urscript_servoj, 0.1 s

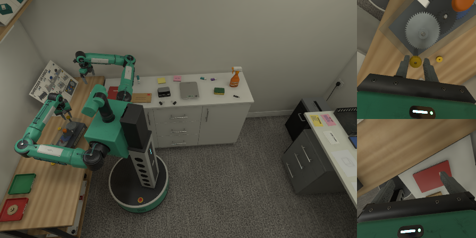R joints 114 79 -90 111 -77 110 -141, 457 -463 214, 0 0 -100, -8 -100 0, 110. L joints 98 7 -83 97 98 -97 -137, 485 -91 139, 0 0 -100, 75 67 0, 34. Torso joints 519. Base. Camera -552 720 1406, 13 -60 -79, -98 -20 0
servoj([1.9970, 1.3792, -1.5647, 1.9353, -1.3383, 1.9284, -2.4666]) # right
rq_move(0) # right
servoj([1.7033, 0.1194, -1.4553, 1.6899, 1.7103, -1.6852, -2.3976]) # left
rq_move(177) # left
set_torso([0.519])
set_base([0.000, 0.000, 0.0000])

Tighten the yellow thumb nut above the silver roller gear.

servoj([1.9973, 1.3801, -1.5644, 1.9359, -1.3382, 1.9285, -2.4668]) # right
servoj([1.7044, 0.1190, -1.4561, 1.6900, 1.7102, -1.6852, -2.3799]) # left
rq_move(161) # left
set_base([0.000, 0.000, -0.0001])
